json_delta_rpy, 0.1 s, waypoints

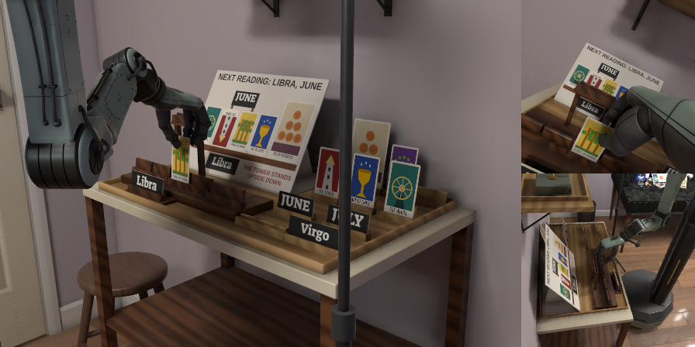R 350 441 969, 13 29 -95, 89 38 24, 12, tips 20 40 148, 28 72 150, 5 72 149, -16 73 145. Base. Camera 93 -927 1272, 30 91 -27, 95 -32 -3

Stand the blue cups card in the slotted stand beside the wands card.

{"arm": {"position": {"x": 2.4, "y": -2.6, "z": 11.6}, "rotation": {"roll": -0.1, "pitch": 0.0, "yaw": 0.0}, "grip": 0.13, "thumb": {"thumb_x": 0.0, "thumb_y": -1.9, "thumb_z": 0.0}, "index": {"index_x": 0.0, "index_y": 2.0, "index_z": -1.0}, "middle": {"middle_x": 0.0, "middle_y": 2.0, "middle_z": 0.0}, "ring": {"ring_x": 0.0, "ring_y": 2.0, "ring_z": 0.0}}, "base": {"forward": 0.2, "left": 0.0, "turn_left": 0.0}}
